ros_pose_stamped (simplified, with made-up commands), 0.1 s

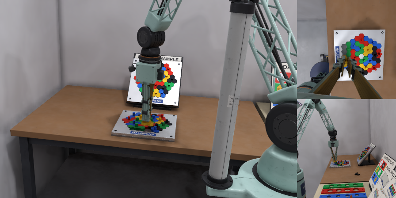R 427 469 85, 1 0 -100, 99 -17 1, 11. Base. Camera -825 350 609, 94 9 -34, 11 -99 5
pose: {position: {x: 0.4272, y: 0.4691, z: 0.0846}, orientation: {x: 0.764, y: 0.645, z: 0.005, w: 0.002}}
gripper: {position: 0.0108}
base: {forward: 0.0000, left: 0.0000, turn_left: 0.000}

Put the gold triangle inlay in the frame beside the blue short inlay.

pose: {position: {x: 0.4247, y: 0.4685, z: 0.0821}, orientation: {x: 0.767, y: 0.641, z: -0.001, w: -0.001}}
gripper: {position: 0.0000}
